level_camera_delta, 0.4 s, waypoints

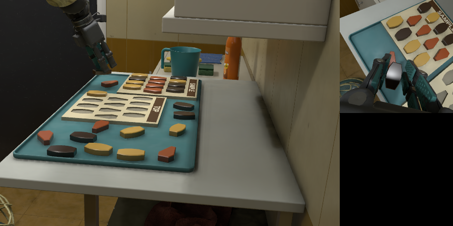R -198 304 1373, 38 88 29, 59 1 -81, 35. Camera 390, 1 32 95, 100 -5 0

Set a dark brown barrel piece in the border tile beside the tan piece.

R503505389498553503492
